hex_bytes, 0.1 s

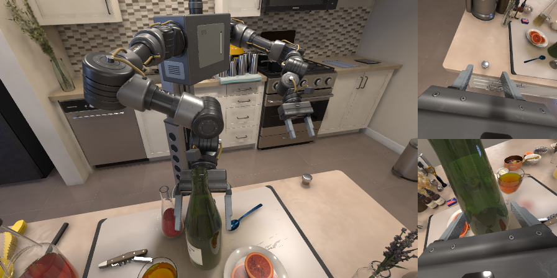R -26 387 250, -1 49 -87, -100 -1 1, 100. L 327 378 592, 12 64 -76, -99 0 -16, 62. Camera 535, -2 55 84, 100 3 0

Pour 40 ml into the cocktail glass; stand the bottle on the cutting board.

80280776589078978C1868008008008008008006F2
